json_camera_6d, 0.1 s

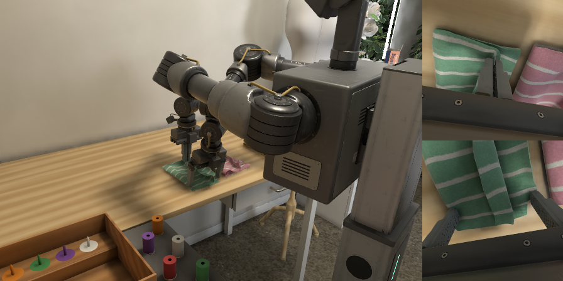R -23 131 1224, -17 82 55, 81 -20 55, 109. L -94 66 1333, -4 92 39, 79 -20 57, 3. Base. Camera 1392, 4 -92 -39
{"right": {"position": [-0.023, 0.131, 1.224], "rotation": [-0.561, -0.534, 0.633, 0.811, -0.201, 0.549], "gripper": 0.109}, "left": {"position": [-0.094, 0.066, 1.333], "rotation": [-0.606, -0.329, 0.724, 0.795, -0.204, 0.572], "gripper": 0.003}, "base": [0.000, 0.000, 0.000]}

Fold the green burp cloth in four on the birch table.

{"right": {"position": [-0.023, 0.132, 1.224], "rotation": [-0.562, -0.534, 0.632, 0.812, -0.206, 0.547], "gripper": 0.109}, "left": {"position": [-0.091, 0.062, 1.335], "rotation": [-0.605, -0.330, 0.725, 0.796, -0.205, 0.570], "gripper": 0.001}, "base": [0.000, 0.000, 0.000]}
